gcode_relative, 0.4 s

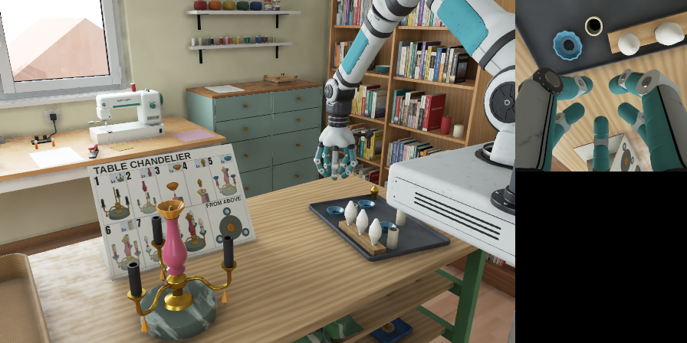R 622 -53 180, 0 0 -100, -21 98 0, 40, tips 0 -28 146, 26 -9 146, 16 23 146, -16 23 146, -27 -8 146. Base. Camera -332 748 628, 82 -46 -34, -49 -87 -1

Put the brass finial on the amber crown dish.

G91 G1 X27.7 Y-90.3 Z-22.9 A0.0 B0.0 C0.0 S40.2
